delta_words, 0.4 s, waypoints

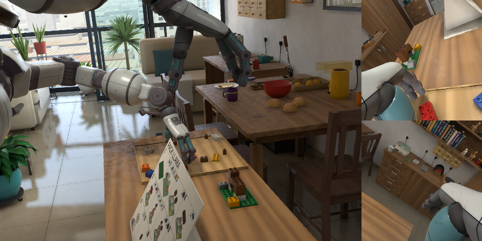R 40 178 827, 0 100 0, 98 0 21, 119, tips 21 -14 152, 30 130 154, 6 130 155. L -54 624 1499, 0 100 -1, -63 0 77, 77, tips 21 -9 153, 34 -107 155, 9 -107 155. Base. Camera 684, -2 30 95, 100 7 0

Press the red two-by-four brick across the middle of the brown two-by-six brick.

R right 0t500500500 L down 31 away 1t500500500i500499500m500500500 B500500500
